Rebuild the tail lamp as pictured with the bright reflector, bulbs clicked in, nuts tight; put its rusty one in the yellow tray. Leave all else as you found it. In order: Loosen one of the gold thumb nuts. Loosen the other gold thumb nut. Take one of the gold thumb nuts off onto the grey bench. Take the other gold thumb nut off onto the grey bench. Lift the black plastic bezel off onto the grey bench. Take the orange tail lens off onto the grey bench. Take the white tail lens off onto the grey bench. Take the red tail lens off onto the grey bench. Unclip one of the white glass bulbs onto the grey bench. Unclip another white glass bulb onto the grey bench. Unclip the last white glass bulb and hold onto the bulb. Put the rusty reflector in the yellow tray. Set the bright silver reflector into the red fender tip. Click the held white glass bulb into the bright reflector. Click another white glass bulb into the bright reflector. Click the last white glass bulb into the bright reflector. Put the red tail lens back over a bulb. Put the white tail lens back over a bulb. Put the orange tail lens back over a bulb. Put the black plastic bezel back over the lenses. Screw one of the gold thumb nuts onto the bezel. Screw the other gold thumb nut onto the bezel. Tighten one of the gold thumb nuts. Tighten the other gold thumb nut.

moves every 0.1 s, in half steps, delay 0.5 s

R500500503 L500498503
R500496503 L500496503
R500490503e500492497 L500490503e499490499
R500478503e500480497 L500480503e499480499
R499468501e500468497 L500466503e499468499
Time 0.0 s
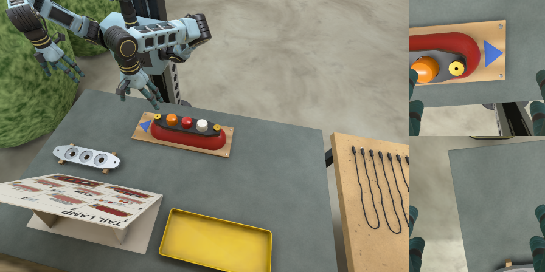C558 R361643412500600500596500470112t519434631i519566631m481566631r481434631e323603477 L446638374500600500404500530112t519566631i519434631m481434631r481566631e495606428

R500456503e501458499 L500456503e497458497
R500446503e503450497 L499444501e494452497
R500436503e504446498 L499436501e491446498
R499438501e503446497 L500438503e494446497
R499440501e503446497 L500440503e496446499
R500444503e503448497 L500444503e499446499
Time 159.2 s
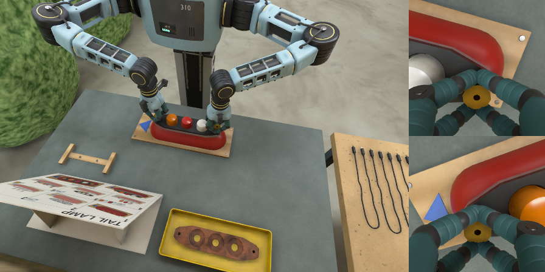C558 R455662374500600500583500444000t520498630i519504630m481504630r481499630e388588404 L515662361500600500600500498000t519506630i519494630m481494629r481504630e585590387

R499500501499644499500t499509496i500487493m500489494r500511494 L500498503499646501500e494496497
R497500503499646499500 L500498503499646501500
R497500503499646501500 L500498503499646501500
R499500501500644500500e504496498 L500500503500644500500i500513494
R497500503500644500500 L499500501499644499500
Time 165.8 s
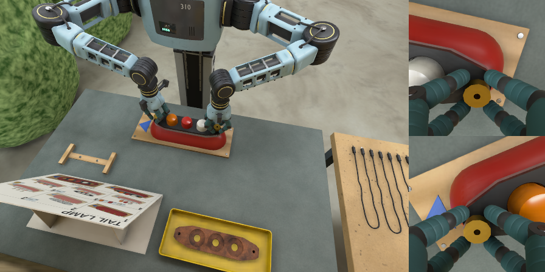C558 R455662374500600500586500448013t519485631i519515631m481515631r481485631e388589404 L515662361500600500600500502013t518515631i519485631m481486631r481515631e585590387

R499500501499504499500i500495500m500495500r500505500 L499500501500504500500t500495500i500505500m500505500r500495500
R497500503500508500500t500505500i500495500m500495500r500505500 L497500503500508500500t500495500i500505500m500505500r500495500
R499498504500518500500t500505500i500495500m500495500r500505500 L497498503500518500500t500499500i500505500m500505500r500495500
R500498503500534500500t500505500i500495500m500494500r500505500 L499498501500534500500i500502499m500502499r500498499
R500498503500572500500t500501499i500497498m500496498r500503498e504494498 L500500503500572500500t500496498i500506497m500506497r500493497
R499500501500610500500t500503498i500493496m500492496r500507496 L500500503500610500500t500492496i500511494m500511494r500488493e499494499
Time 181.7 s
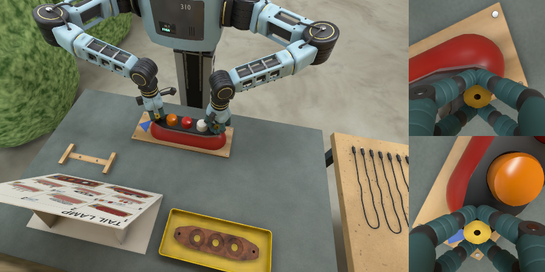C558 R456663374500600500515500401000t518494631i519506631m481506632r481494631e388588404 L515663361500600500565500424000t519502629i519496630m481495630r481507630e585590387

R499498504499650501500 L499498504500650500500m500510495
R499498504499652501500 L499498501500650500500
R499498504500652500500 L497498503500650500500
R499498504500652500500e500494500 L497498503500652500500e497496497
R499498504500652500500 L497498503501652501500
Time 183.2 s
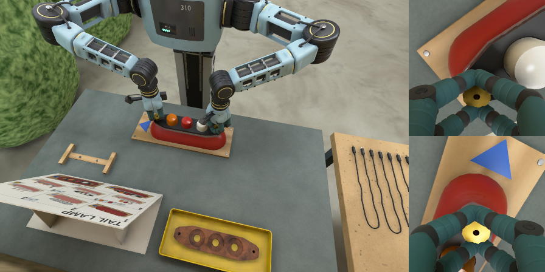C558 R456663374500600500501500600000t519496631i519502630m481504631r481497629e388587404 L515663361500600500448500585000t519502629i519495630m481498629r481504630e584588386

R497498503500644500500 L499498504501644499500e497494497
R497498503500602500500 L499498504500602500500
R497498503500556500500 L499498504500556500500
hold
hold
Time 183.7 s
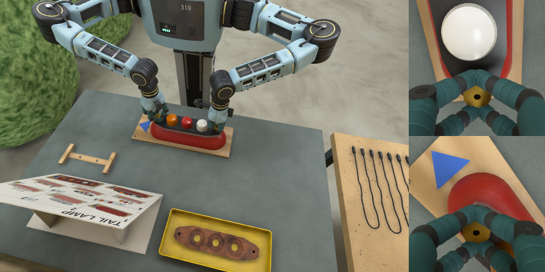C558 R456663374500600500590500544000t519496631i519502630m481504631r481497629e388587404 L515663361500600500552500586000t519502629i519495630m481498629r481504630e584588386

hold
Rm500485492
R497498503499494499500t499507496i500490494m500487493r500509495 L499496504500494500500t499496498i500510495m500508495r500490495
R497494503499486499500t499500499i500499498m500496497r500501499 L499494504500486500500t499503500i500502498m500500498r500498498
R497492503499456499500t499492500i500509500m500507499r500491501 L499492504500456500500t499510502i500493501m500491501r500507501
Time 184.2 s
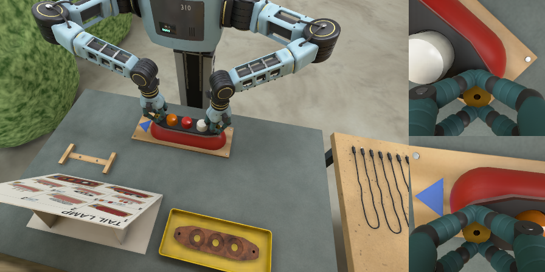C558 R456663374500600500599500489000t519496631i519502630m481504631r481498629e388587404 L515663361500600500590500544000t519502629i519496630m481498629r481504630e584587386

R499492504500414500500t499489501i500512501m500511500r500488502e500496500 L499494504500412500500t499512502i500490501m500488502r500510501
R499494504500376500500t499489501i500512501m500512500r500488501e500496500 L499494504499376499500t499511502i500489502m500488502r500511502
R499498504500356500500t500492501i500509501m500510501r500491501 L500498503499356499500i500490501m500490501r500510501
R499500501499350501500t500498500i500503500r500497500 L499498501500350500500t500502501i500496501m500495501r500506501
R499500501499348501500m500501500 L499498501500348500500i500499500m500499500r500501500e499500499
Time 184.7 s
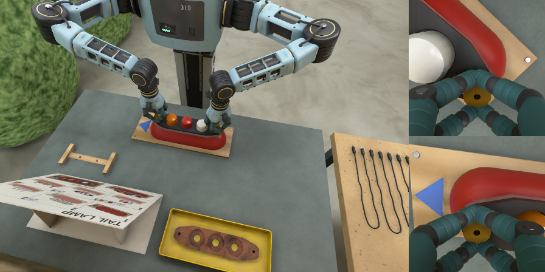C558 R455663374500600500600500498000t519495630i519505630m481505630r481495630e388587404 L515663361500600500586500551000t519505629i519495630m481496629r481505629e584588386

R499500501500346500500m500498500r500501500 L499498501500348500500t500499500i500502500m500502500r500498500
R500500503500346500500t500501500i500499500 L499500501499348499500
R500498503500346500500r500501500 L499500501499348499500
R500498503499348499500e500498500 L499498501499346499500e499500499
R499498501499348499500 L500498503499346501500
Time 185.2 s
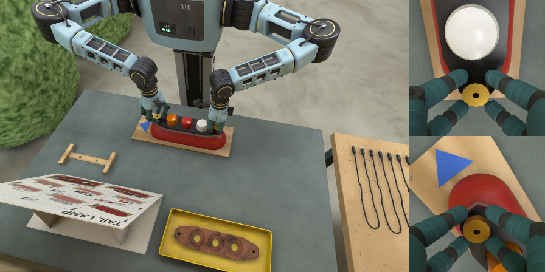C558 R455662374500600500557500582015t518484631i519516631m481517631r481484631e388587404 L515662361500600500505500600015t518515631i519484631m481483631r481517631e584588386

R499500501497348500500 L500498503499346501500
R497500503499348501500 L500498503500348500500e500500500
R499500504499346501500 L499500501500348500500
R499498501500346500500 L497500503499348499500
R499498501500346500500 L497500503499348499500e496496496
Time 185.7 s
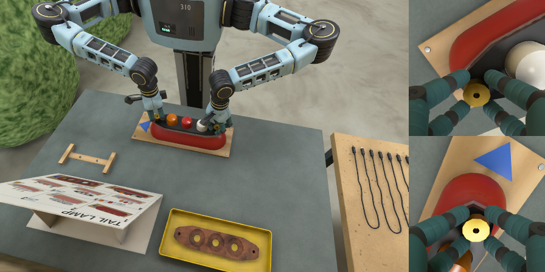C558 R455662374500600500452500588013t518485631i519515631m481515631r481485631e388587404 L515662361500600500412500548013t518515631i519486631m481485631r481515631e584588386

R499498501500348500500 L499498504500348500500
R499500501500348500500 L499498501500346500500
R500500503500348500500 L500498503500346500500
R500500503500346500500e500498500 L499498501500346500500
R500498503500346500500 L499498501500348500500e499502499
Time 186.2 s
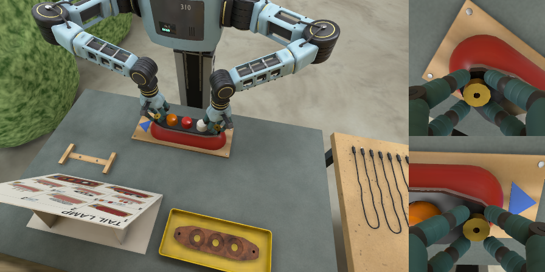C558 R455662374500600500400500495013t518485631i519515631m481515631r481485631e388588404 L515662361500600500418500443013t518515631i519486631m481485631r481515631e585589387

R499498501500346500500 L499498501500348500500
R497498503500348500500 L500500503500348500500
R497498503500348500500 L500500503500348500500e499496499
R499500501500348500500 L500500503500346500500
R499500501500346500500 L499498501500346500500
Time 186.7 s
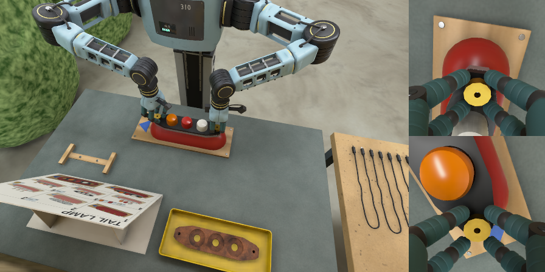C558 R456662374500600500460500408013t518485631i519515631m481515631r481485631e388588404 L515662361500600500514500401013t518515631i519486631m481485631r481515631e585589387

R499500501500374500500 L499498501500374500500
R500500503500420500500 L499498501500422500500
L499498501500464500500
hold
hold
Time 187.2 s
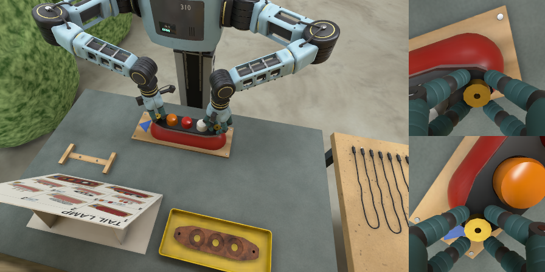C558 R455662374500600500564500423013t518485631i519515631m481515631r481485631e387589404 L515662361500600500595500469013t518515631i519486631m481485631r481515631e585589387

hold
R499502501500502500500t500505500i500496500m500496500r500505500 L499502504t500495500i500505500m500505500r500495500
L499504504500502500500
R499504501500504500500t500505500i500496500m500495500r500505500 L499504504500504500500t500495500i500505500m500505500r500495500
R499502501500508500500t500505500i500495500m500495500r500505500 L500502503500508500500t500495500i500505500m500505500r500499500
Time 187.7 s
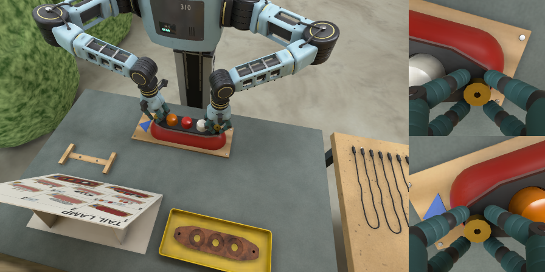C558 R455662374500600500587500450013t518485631i519515631m481515631r481485631e387589404 L515662361500600500600500503013t518515631i519486631m481485631r481515631e585590387

R499500501500518500500t501500500m500495500r500505500 L500500503500518500500t500495500i500505500m500505500
R499498501500534500500t500499500i500495500m500501500r500505500 L500500503500534500500t500498499i500502499m500501499r500498499
R499498501500572500500t500501500i500499500m500499500r500501500e500496500 L499500501500572500500t500495497i500508496m500509495r500489495
R500500503500610500500t500508497i500492496m500491496r500508496 L499500501500610500500t500490494i500516491m500516491r500480490
R499500504499636499500t500513494i500485491m500482491r500516491 L497498503500636500500t500486493i500522488m500522488r500477488e497492497
R499498504499646499500t500515492i500480488m500478487r500521487e499496501 L499496504500646500500i500519489m500519490r500481490
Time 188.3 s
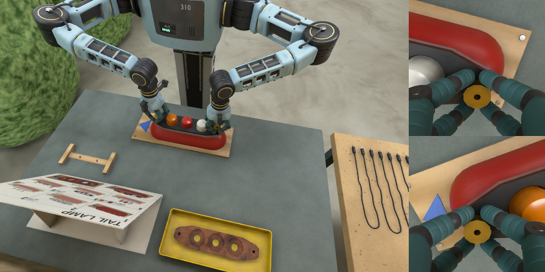C558 R455663374500600500585500447003t518491631i519510631m481510631r481491631e387589404 L515663361500600500600500500001t518508631i519491631m481491631r481511631e585590387

R497498503499650499500m500479488r500520488 L499496504500650500500i500517490m500516491
R497498503500650500500i500482490m500480489r500519489 L499496504500652500500
R499498501500650500500 L500496503500652500500i500518489m500516491r500482490
R499498501500652500500 L500496503500652500500e499496499
R497496503500652500500 L500496503500650500500
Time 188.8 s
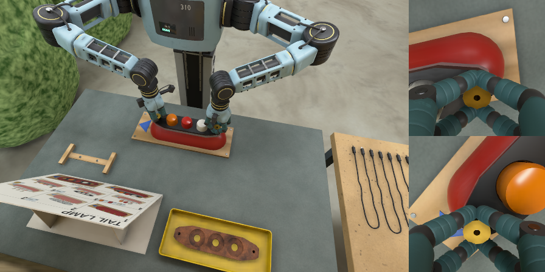C558 R455663374500600500535500406000t519494630i519506629m481507630r481495630e387589404 L515663361500600500579500439000t519503629i519497629m481498628r481504628e585589386

R500496503500652500500e500492500 L500496503499650501500i500519489
R500496503500652500500 L497498503499652501500r500481489
R499498501499652499500 L497496503500652500500m500516490
R499498501499652499500 L497498503500652500500e496496496
R499498501500650500500 L497498503500650500500
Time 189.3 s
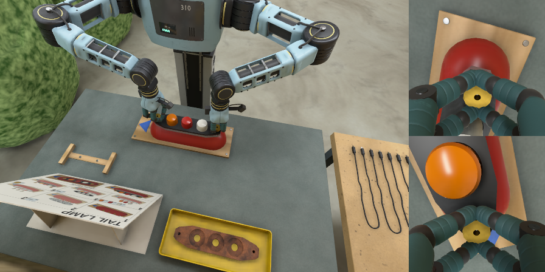C558 R455663374500600500433500426000t519494630i519505629m481504629r481498629e388589404 L515663361500600500482500402000t519502629i519496630m481499629r481505630e584589386

R497498503500650500500 L499496504499650501500
R497498503500650500500 L499498504499652501500e501496501
R497498503500652500500 L499498504500652500500t499491495
R497496503500652500500e504494498 L499498504500652500500
R497496503500652500500 L499496504500652500500
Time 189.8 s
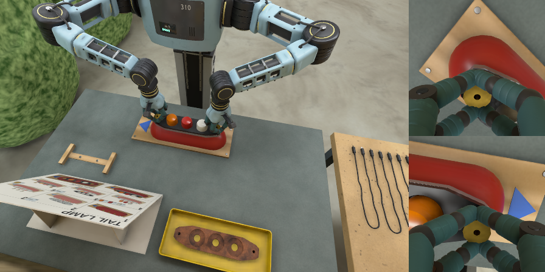C558 R456663374500600500403500526000t519494630i519505629m481505630r481498629e388588404 L515663361500600500404500471000t519502628i519496630m481498629r481504630e584588386

R497498503500652500500r500515491 L499496504500650500500
R497498503500652500500 L499498504500650500500e499494499
R497498503500652500500 L499498504500652500500
R497496503500652500500 L499498504500652500500
R497496503500652500500e504492498 L499498504500652500500
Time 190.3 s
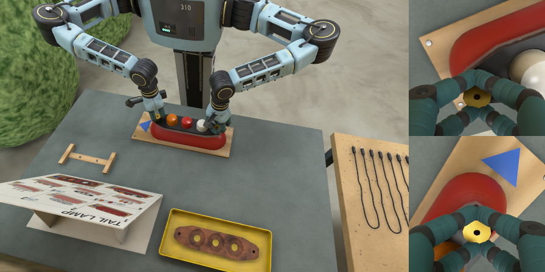C558 R456663374500600500479500598000t519494630i519505629m481505630r481499628e388588404 L515663361500600500431500572000t519501628i519495630m481498629r481504630e584588386

R499498504500652500500 L497498503500652500500i500522487
R499498504500644500500 L497498503500644500500
R497498503501602499500 L497498503500602500500e497494497
R497498503501556499500 L497498503500556500500
Lr500477487
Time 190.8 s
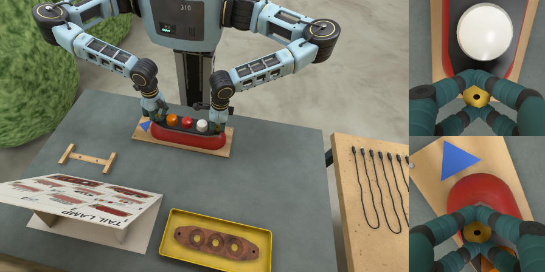C558 R455663374500600500578500563000t519494630i519505629m481507630r481499628e388588404 L515663361500600500532500595000t519501628i519493631m481499629r481506630e584588386

R497500503500496500500m500477487 L497498503500496500500
hold
Lm500513492
hold
hold
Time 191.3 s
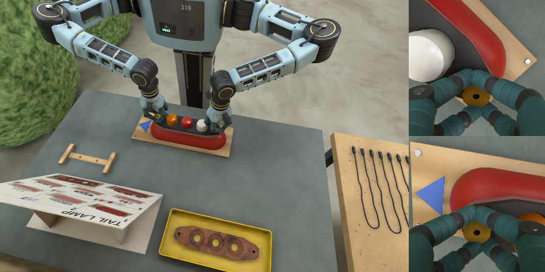C558 R455663374500600500600500492000t519494630i519504629m481509631r481500628e388587404 L515663361500600500589500546000t519501628i519491632m481500628r481509632e584587387

R497498503t500513494
R497496503t500506497i500491495m500485492r500506496 Lt499497498i500518490m500506496r500484491
Rt500494500i500506500m500500497r500491501 Lt499506502i500505497m500494502r500496497
R497494503t499485501i500516502m500511500r500480503 L497498503499498499500t499512503i500495499m500485504r500505499
R497476503t499485501i500519502m500512500r500479503 L497494503499490499500t500512503i500494499m500484504r500505499
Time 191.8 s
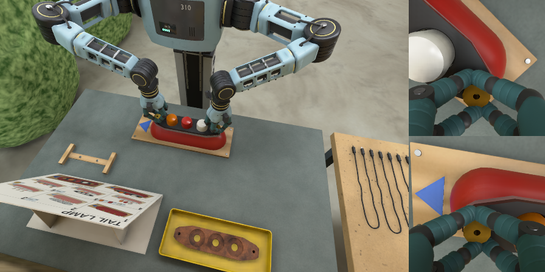C558 R455663374500600500600500495000t519494630i519504629m481509631r481500628e388587404 L515663361499600500588500548000t519501628i519491632m481501627r481508631e584587386

R495458506500498500500i500520502r500477504 L496492502499476499500t500510502m500482505
R485450516499486499500i500510501r500487502 L494492503499436499500t500505501i500496500m500481505
R474450525500472500500t500499500i500502500r500496500 L494496503499396499500t500502500i500498500m500486503
R465452536500462500500 L499498501500366500500i500499500m500496501
R460454542500458500500r500502500 L500498503500354500500m500502500
R457456545500456500500 L501498501500352500500i500501500m500505499e499498499
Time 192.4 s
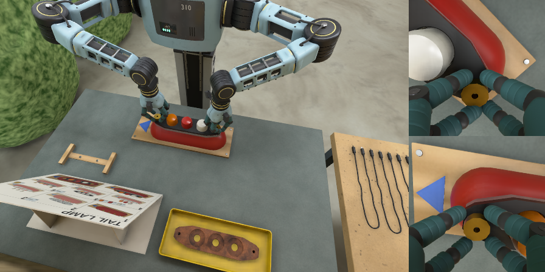C558 R455660374500600500600500495025t518479631i519520631m481520631r481481631e388586404 L515663361500600500585500553010t519513631i519487631m481492629r481514631e584587386

R456456546500456500500 L500498503499350501500t500499500
R453456546501456501500 L499498501497350500500
R453458546501456501500 L499498501497350500500
R457462545501456501500 L500500503500350500500m500501500e499498499
R462468539501458501500 L500500503500358500500
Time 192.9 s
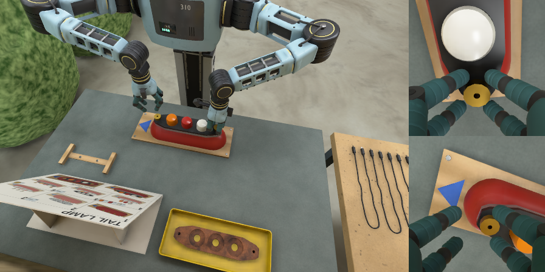C558 R449650380500600499598500520029t518478631i519523631m481522631r481478631e379581411 L515662361500600500512500599014t519515631i519485631m481483631r481515631e584588386

R474478525501470501500 L500500503500398500500
R488488513
hold
hold
hold
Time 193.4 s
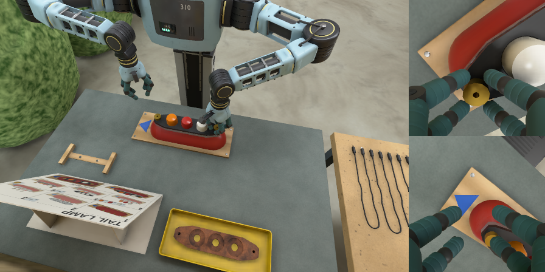C558 R439642389501600499587500549029t518478631i519523631m481522631r481478631e370579421 L515662361500600500418500557012t519514631i519486631m481485631r481515631e584588386

hold
L500500503t500496500i500504500m500504500r500495500
L500504503500502500500
L501504501500504500500t500496500i500504500m500505500r500495500
L500502500500506500500t500496500i500505500m500505500r500495500
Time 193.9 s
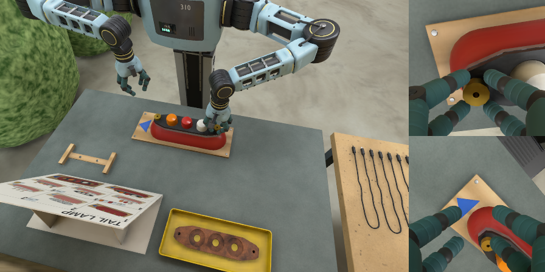C558 R438640391500600500583500555029t518478631i519523631m481522631r481478631e369579423 L515662361500600500407500536012t519514631i519486631m481485631r481515631e584588386

L499500501500518500500t500496500i500499500m500505500r500495500
L499498501500534500500t500496500m500505500r500500499
L500498503500572500500i500501500m500501500r500499499
L500498503500608500500t500496498i500511496m500508496r500491496
L500500503500634500500t500490495i500520492m500516492r500482492e499494499
L500500503500644500500t500487493i500523488m500521488r500477488
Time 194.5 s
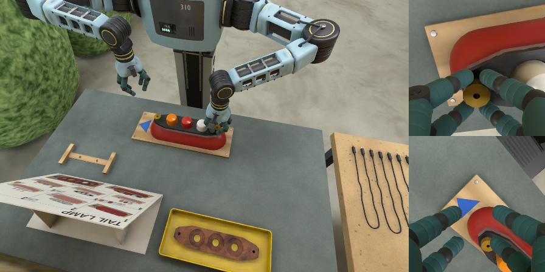C558 R438640391500600500583500555029t518478631i519523631m481522631r481478631e369579423 L515663361500600500408500539003t519509631i519490631m481491631r481510631e584588386

L499498501500648500500
L499498501500650500500t499494497i500516493m500512494r500484493
L499498499500650500500i500516492m500512493r500483492
L499498501500650500500t499494496i500517491m500513492r500483491e500496500
L499500504500650500500t499492496i500521489m500515491r500479488
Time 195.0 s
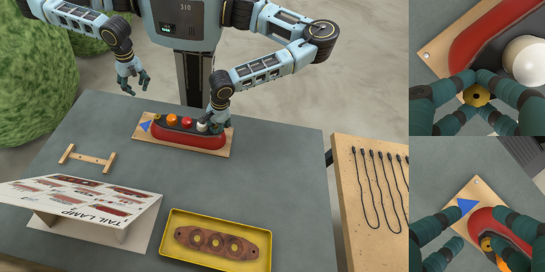C558 R438640391500600500583500555029t518478631i519523631m481522631r481478631e369579423 L515663361500600500450500587000t519504629i519492630m481496630r481507630e584588386

L500500506501642499500i500522488m500516491r500477487
R499498504 L500500506501602499500
L499498504500556500500t499492496
Li500522487
Li500523487
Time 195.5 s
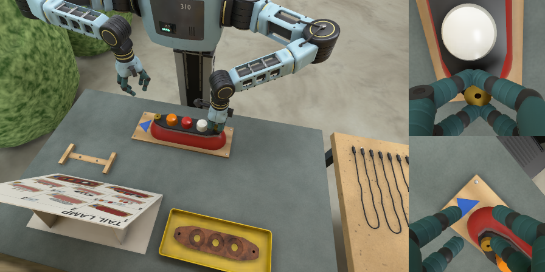C558 R438640390500600500583500555029t518478631i519523631m481522631r481478631e369579423 L515663360500600499553500585000t520500627i519492631m481499628r481507631e584588386

L500498503500496500500r500475486
hold
Li500525486r500474485
hold
hold
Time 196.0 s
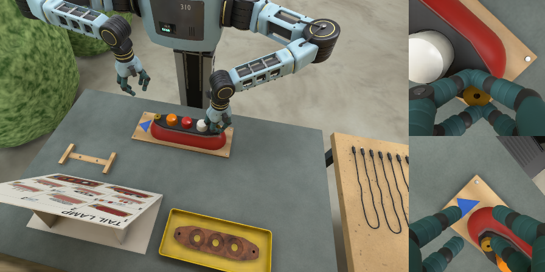C558 R438640391500600500583500555029t518478631i519523631m481522631r481478631e369579423 L515663361500600500590500544000t520499627i519491632m481502627r481509632e584588386

Lt499496498i500521488m500510494r500477487
L499496501t499507501i500508494m500498499r500490493
Lt499519504i500493498m500482503r500506498
L500492503t499523504i500486499m500477504r500512498
L500478503t499524505m500475505
L502460504500498500500t499514502i500490501m500477504r500508500
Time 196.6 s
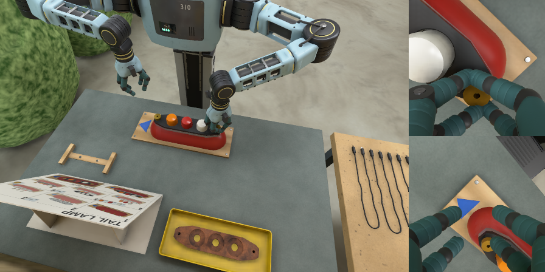C558 R438640391500600500583500555029t518478631i519523631m481522631r481478631e368579423 L515663361500600500589500547000t520499627i519492632m481501627r481510633e584588386

L515450508500486500500t500504500m500490501
L529450513500472500500t500499499i500499500m500499500
L545452516500460500500t500497500
L555454520501456499500t500498500
L558456523501454499500m500502500
L558458523501454499500
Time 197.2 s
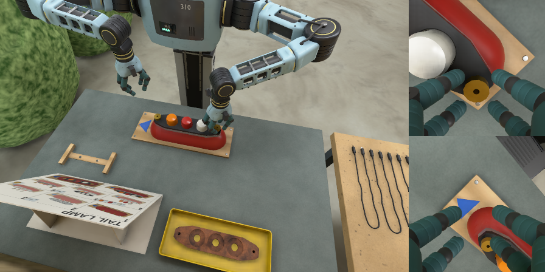C558 R438640391500600500583500555029t518478631i519523631m481522631r481478631e369579423 L515659361500600499588500547030t519525631i519479631m481476631r481521631e586587388

L558460523500454500500
L558460523501454499500
L555462520501454499500
L548466519501456499500
L532478513501468499500
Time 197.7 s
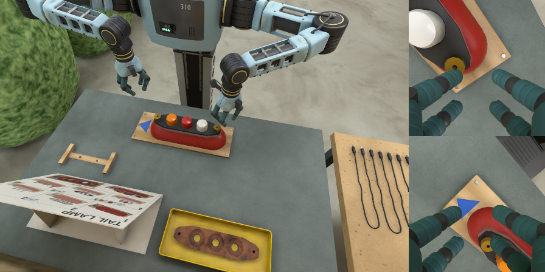C558 R438640391500600500583500555029t518478631i519523631m481522631r481478631e368579423 L525649364500600499571501570027t519522631i519478631m481477631r481522631e595587399

L517488508
hold
hold
hold
hold
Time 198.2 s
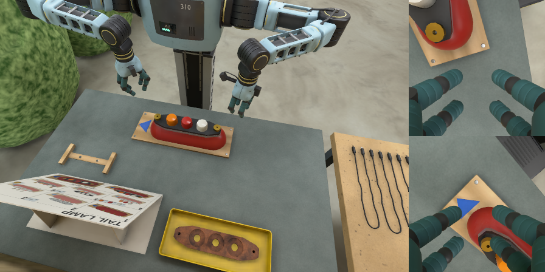C558 R438640391500600500583500555029t518478631i519523631m481522631r481478631e368579423 L536641368500600500545501589027t519522631i519478631m481478631r481522631e601591410

hold
hold
hold
hold
hold
